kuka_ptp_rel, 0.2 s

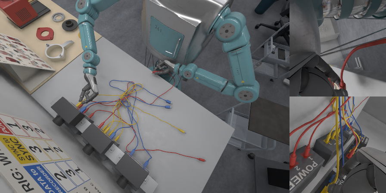R joints 65 41 -80 93 -8 -15 -12, 655 -126 138, 97 -3 -24, 0 99 -12, 0, tips 16 39 123, 16 55 125, 7 45 63. L joints 27 57 -88 137 3 -18 -51, 220 31 43, 66 -52 -55, 62 78 1, 1, tips 15 -37 124, 16 -60 125, 6 -45 63. Torso joints 265. Base. Camera 658 250 809, -31 -20 -93, -62 78 4

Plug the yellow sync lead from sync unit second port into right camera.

R: PTP_REL {A1 0.83, A2 -0.40, A3 -0.76, A4 -1.18, A5 0.40, A6 0.62, A7 -0.30}
R: GRIP(0.3)
R: SET_thumb({thumb_x 1.2, thumb_y 1.1, thumb_z -1.0})
R: SET_index({index_x 1.0, index_y -1.0, index_z -1.0})
L: PTP_REL {A1 0.14, A2 -0.01, A3 -0.05, A4 -0.06, A5 0.13, A6 0.04, A7 0.01}
L: GRIP(0.0)
